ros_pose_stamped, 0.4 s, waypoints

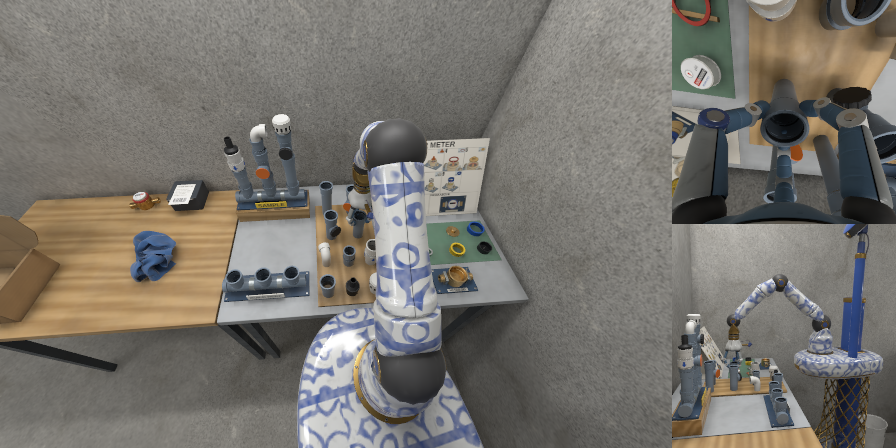R 554 -91 100, 0 0 -100, 51 86 0, 38, tips 0 -26 145, 24 14 145, -24 14 145. Base. Camera 14 133 796, 60 -15 -78, -24 -97 0
pose: {position: {x: 0.5544, y: -0.0914, z: 0.1005}, orientation: {x: -0.264, y: -0.964, z: 0.002, w: 0.001}}
gripper: {position: 0.0382}
thumb: {thumb_x: 0.0000, thumb_y: -0.0263, thumb_z: 0.1453}
index: {index_x: 0.0237, index_y: 0.0142, index_z: 0.1452}
middle: {middle_x: -0.0238, middle_y: 0.0136, middle_z: 0.1453}
base: {forward: 0.0000, left: 0.0000, turn_left: 0.000}

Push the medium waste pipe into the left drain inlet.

pose: {position: {x: 0.5544, y: -0.0914, z: 0.1153}, orientation: {x: -0.264, y: -0.964, z: 0.002, w: 0.001}}
gripper: {position: 0.0232}
thumb: {thumb_x: 0.0000, thumb_y: 0.0077, thumb_z: 0.1254}
index: {index_x: -0.0163, index_y: -0.0098, index_z: 0.1142}
middle: {middle_x: 0.0157, middle_y: -0.0097, middle_z: 0.1143}
base: {forward: 0.0001, left: 0.0000, turn_left: 0.000}
